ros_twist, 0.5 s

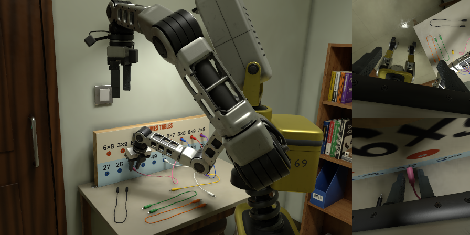R 476 -526 70, 28 -34 -90, -76 -65 0, 26. L 401 -42 523, 0 0 -100, 0 -100 0, 110. Base. Camera 176 805 668, 8 -97 -25, -100 -9 3

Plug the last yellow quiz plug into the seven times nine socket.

right_twist: {linear: {x: -0.029, y: 0.022, z: 0.080}, angular: {x: 0.00, y: 0.00, z: 0.19}}
right_gripper: {position: 0.026}
left_twist: {linear: {x: 0.000, y: 0.000, z: 0.000}, angular: {x: 0.00, y: 0.00, z: 0.00}}
left_gripper: {position: 0.110}
cmd_vel: {linear: {x: 0.000, y: 0.000}, angular: {z: 0.000}}
